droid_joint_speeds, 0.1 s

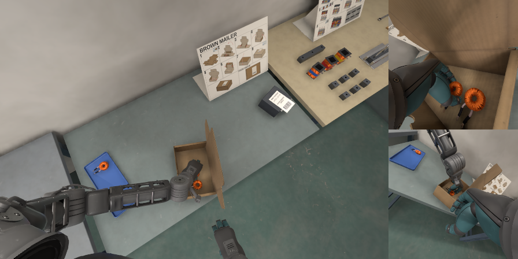R joints -14 58 -67 132 160 44 -135, 150 -108 955, 0 -1 -100, 70 71 0, 37, tips 15 21 124, 21 72 125, 4 73 125, -12 73 122. L joints -2 22 -56 86 151 49 -107, 340 80 801, 1 1 -100, -100 5 -1, 39, tips 15 -18 124, 21 -72 125, 4 -71 126, -13 -65 122. Torso joints 599. Base. Head 26 69. Camera 210 24 1738, 33 16 -93, 44 -90 0

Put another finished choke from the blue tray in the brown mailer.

[0.00, 0.00, 0.00, 0.00, 0.00, 0.00, 0.00, 0.61, 0.000, 0.000, 0.000, 0.000, 0.000, 0.000, 0.000, 0.000, 0.000, 0.000, 0.000, 0.000, 0.00, 0.00, 0.00, 0.00, 0.00, 0.00, 0.00, 0.61, 0.000, 0.056, 0.005, 0.000, -0.035, 0.005, 0.000, -0.030, 0.005, 0.000, 0.000, 0.000, 0.000, 0.000, 0.000, 0.00, 0.00, 0.00]
